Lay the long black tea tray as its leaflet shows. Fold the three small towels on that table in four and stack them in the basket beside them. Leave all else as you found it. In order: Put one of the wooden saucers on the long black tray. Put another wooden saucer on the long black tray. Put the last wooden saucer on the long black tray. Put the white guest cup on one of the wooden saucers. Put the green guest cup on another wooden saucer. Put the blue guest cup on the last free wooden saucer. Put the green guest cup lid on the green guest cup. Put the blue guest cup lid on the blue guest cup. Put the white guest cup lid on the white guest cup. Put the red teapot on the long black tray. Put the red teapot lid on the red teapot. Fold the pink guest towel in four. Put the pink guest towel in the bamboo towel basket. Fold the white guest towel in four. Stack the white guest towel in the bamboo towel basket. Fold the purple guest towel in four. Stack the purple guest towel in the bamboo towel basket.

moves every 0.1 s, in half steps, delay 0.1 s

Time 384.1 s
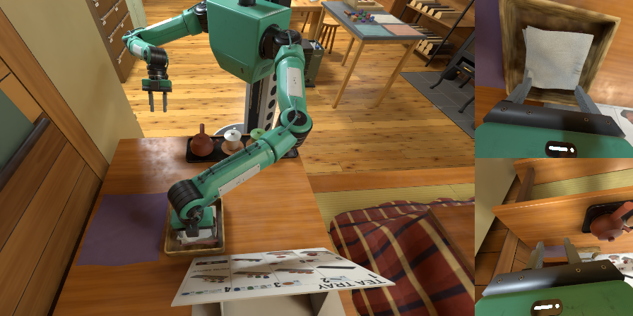C550 R419646438497582443599509508041e372618546 L471670314500600499600500507090e544609373

L501522503
L499518502
L499510502
L501504503
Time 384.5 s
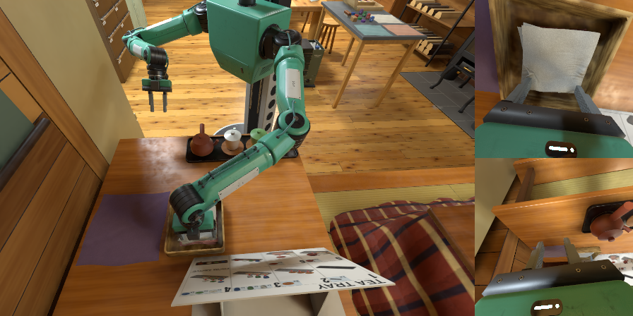C550 R419646438497582443599509508041e372618546 L471674314500600500600500507090e543611373

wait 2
L501498503
hold
L501500503
L501502503
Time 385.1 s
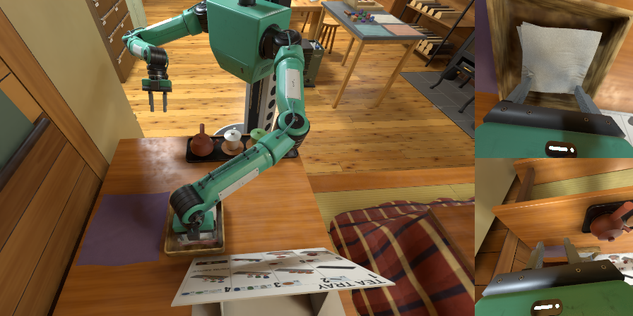C550 R419646438497582443599509508041e372618546 L471675314500600499600500507090e543611373

L501504503
L501504503
L501504503
hold
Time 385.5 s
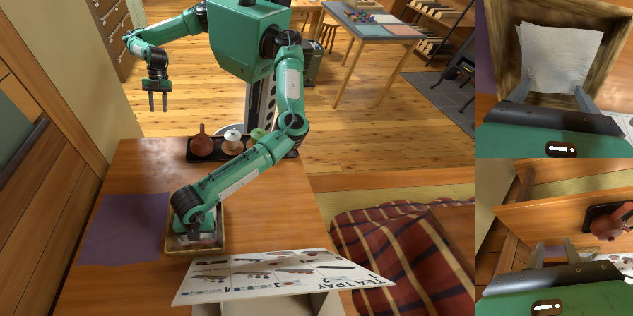C550 R419646438497582443599509508041e372618546 L471676314500600499600500507090e543611373

L501502503
hold
L502502501
L502504501
hold
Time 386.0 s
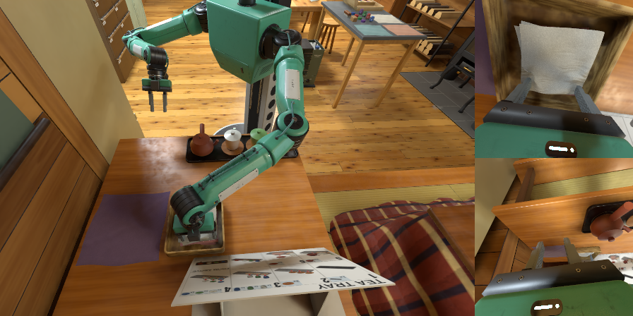C550 R419646438497582443599509508041e372618546 L471676314500600499600500507090e542612373

hold
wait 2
R503498488498502499500 L501498503
R507498472 L501492503
R511498450501502498500 L499480502
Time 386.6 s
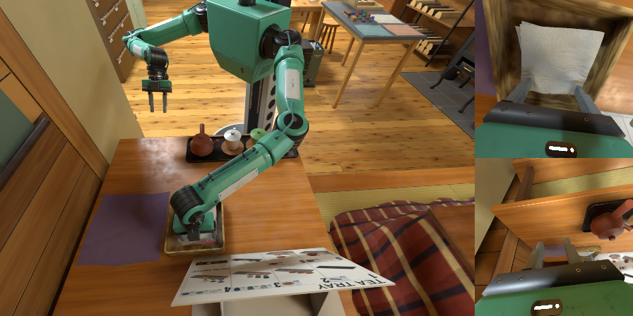C550 R420646435497581442599508507041e373619543 L471676314500600499600500507090e543611373

R516498430501502498500 L499468502501498503500
R520498418499502497500 L498462504
R519498416499504497500 L496462505
R519496416499504497500 L488462505
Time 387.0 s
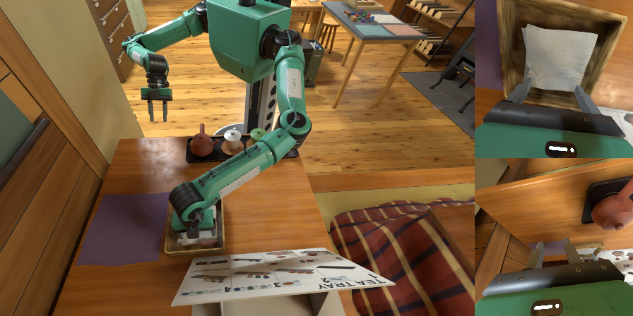C550 R423646418498582443600506505041e378619527 L471669314499600500600501508090e543609373

R517496415499504497500 L480464508500502500489
R518496413 L466462510496504498500
R520496414498504499500 L452456512492504498490
R519496416497504496500 L442456514491504500500
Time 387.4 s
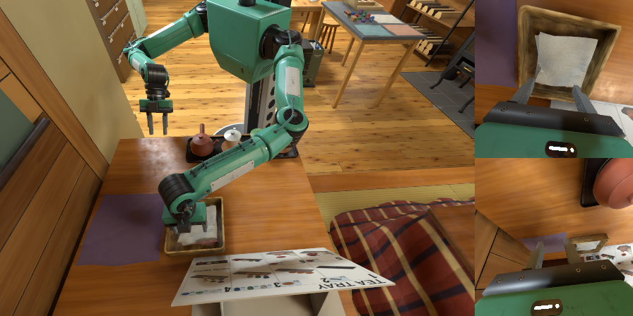C550 R427646398498582443600504502041e386618510 L463661315500600497600500506069e538606373

R517496415497504496500 L439462515491506500491
R518496413 L437464514489506499500
R518496413498504499500 L437464516491506500490
R517496415499504497500 L437464514491506500500
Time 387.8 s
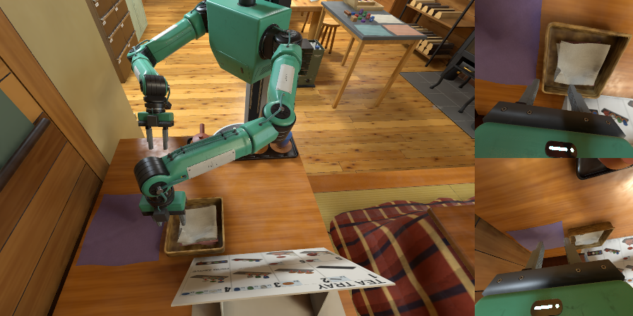C550 R432646379498582443600502500041e397616494 L450653318499600491600501501050e528602374

R517494415497504496500 L439466515491504500493e440476517
R517496424 L444468515491504500500
R514496435498502499500 L452470512491504500497
R509496455498502499500 L466478510
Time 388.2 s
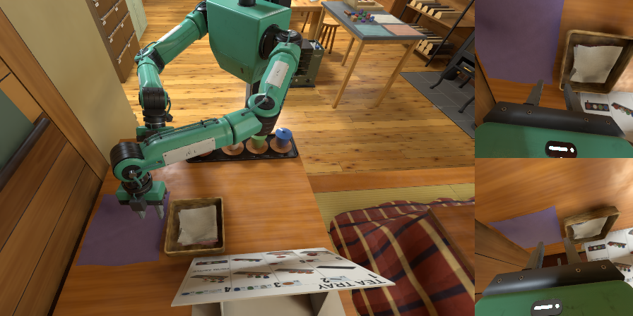C550 R435646362499582443600500498041e411612482 L437647320499599484600500498040e517597377

R506496474 L480486508497502501500
R503496490 L493492505
hold
hold
